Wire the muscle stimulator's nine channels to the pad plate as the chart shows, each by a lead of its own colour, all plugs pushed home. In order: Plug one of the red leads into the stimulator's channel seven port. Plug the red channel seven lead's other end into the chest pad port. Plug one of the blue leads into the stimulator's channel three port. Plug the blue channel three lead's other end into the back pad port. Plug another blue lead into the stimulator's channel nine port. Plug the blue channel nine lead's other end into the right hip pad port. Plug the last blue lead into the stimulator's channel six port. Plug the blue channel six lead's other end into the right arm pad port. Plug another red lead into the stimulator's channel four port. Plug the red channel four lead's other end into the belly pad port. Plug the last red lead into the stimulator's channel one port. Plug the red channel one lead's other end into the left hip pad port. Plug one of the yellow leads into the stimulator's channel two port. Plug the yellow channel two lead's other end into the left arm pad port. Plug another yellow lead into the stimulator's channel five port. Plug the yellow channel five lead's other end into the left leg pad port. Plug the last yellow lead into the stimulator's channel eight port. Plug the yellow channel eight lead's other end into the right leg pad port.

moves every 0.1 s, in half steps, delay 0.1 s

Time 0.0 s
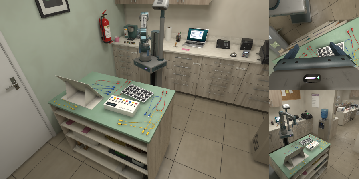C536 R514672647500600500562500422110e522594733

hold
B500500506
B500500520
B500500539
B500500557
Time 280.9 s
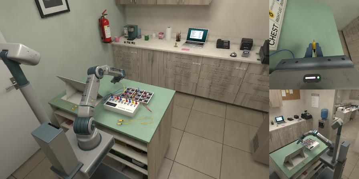C536 R431719598448567553538463585011e420638501

R565434448529464464500
R571442445529462464500
R576450443529462464500e519460462
R574460444527462464500
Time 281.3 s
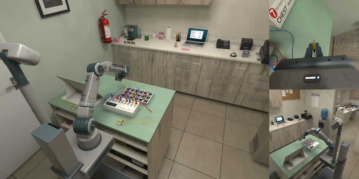C536 R444707587451569553504441581011e424628492

R570470445527462464500
R569480447527462464500
R576486444527462464500
R579492441527462464500
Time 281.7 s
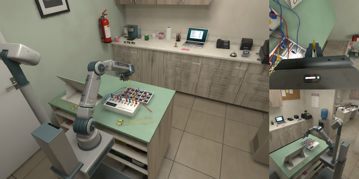C536 R458702575455571554468431565011e429622486

R582498438525462463500e531490478
R584502436525462463500e531494480
R586502437523460463500
R586502437523460463500
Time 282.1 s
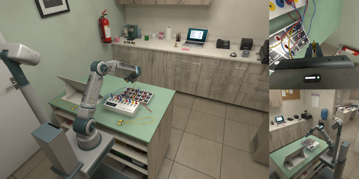C536 R475702563459573555436435540011e436621481

R586500437523460463500
R584502436523460463500
R584502438522460460500
R573510446521460462500
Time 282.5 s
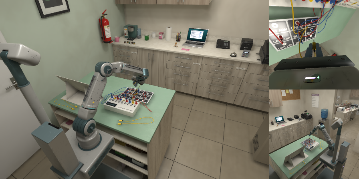C536 R492702550464575555413451510011e445620476

R560518457521460462500
R551546465519460462500e532516498
R548570468519460462500e536526506
R538592475519460462500e537534510
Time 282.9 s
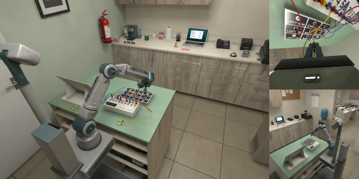C536 R503710541468577556405476479011e452623475

R523596484519462464500
R510582493512470470500
R505564495508478479500
R502556499505488489500
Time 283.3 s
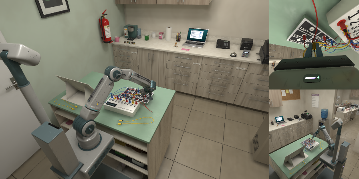C536 R506727539471578556410498457011e458630476

R502554499
R502536501
hold
hold
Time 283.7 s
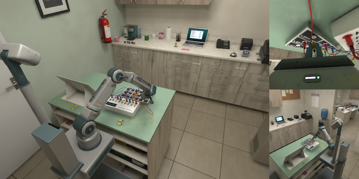C536 R507734539472577557411500455011e460633477

hold
hold
R498508499
R499516498502500499500
R499518498
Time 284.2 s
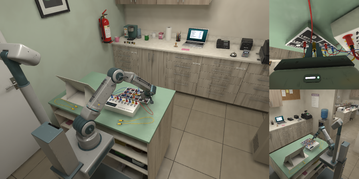C536 R506735539472578557411500455011e461634478

R501514498
R500512500
R500516500
R500520500
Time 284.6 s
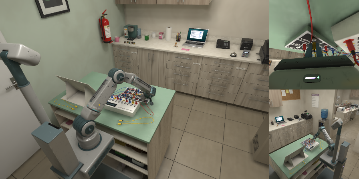C536 R506738539472577557411501455011e462635478

R500526500
R500526500e503516511
R500526500
R500518500
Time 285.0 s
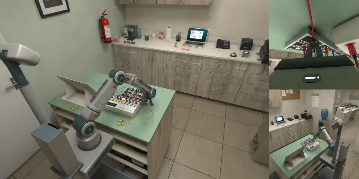C536 R506740539472576558411501455011e463637479

R500506500
R500500500
R500496500
hold
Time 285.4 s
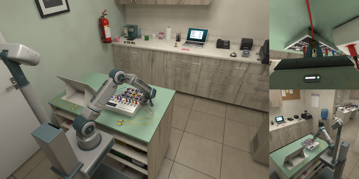C536 R506741539472577558411501455011e462636479

R500494500
hold
hold
R500494500502500501510
hold
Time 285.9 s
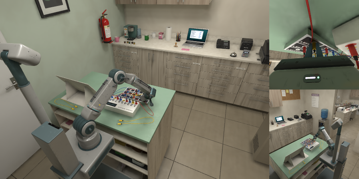C536 R506740539472577557411501455013e462636479

hold
hold
R503488490
R511462476
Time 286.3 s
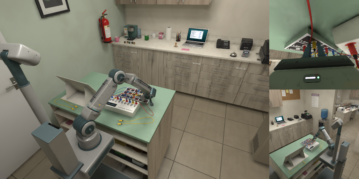C536 R506739538472577557411501455021e462635478

R519434464497504503500
R520420458492510512500
R520418460488518521500
R517422461481526530500
